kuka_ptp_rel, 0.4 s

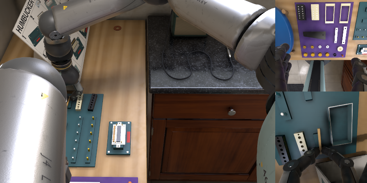R joints 96 48 -124 66 -62 14 112, 610 -463 20, 5 0 -100, 100 0 5, 1, tips 0 -11 146, 23 102 130, 0 7 148, -23 102 129. L joints 130 4 -116 98 -62 37 -86, 485 -28 256, 0 0 -100, 0 -100 0, 126, tips 0 76 145, 23 -74 147, 0 -74 147, -23 -74 147. Torso joints 718. Base. Camera 311 150 769, 7 -66 -75, -100 -10 0

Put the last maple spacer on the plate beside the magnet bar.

R: PTP_REL {A1 2.67, A2 1.29, A3 0.59, A4 3.17, A5 -3.12, A6 -0.97, A7 0.71}
R: GRIP(0.0)
R: SET_thumb({thumb_x 0.0, thumb_y -0.6, thumb_z 1.2})
R: SET_index({index_x 0.0, index_y -5.9, index_z 4.1})
R: SET_middle({middle_x 0.0, middle_y 2.0, middle_z 1.7})
R: SET_ring({ring_x 0.0, ring_y -5.1, ring_z 3.5})
L: PTP_REL {A1 0.03, A2 0.04, A3 0.04, A4 0.10, A5 -0.01, A6 -0.04, A7 0.06}
